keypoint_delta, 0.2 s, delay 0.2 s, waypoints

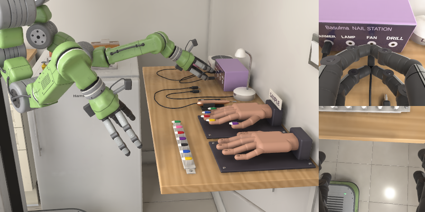R -82 490 934, 51 85 13, 17 5 -98, 126, tips 18 -74 147, 18 74 147, -18 74 147, -18 -74 147. L 201 521 1520, 84 54 8, 9 0 -100, 0, tips 18 2 144, 18 -6 145, -18 -9 146, -18 7 146. Base. Camera 578, 0 40 92, 100 0 0

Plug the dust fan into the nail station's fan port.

R500500500 L516502502502499499502499499t500463468i500550449m500553446r500448445 B501500500
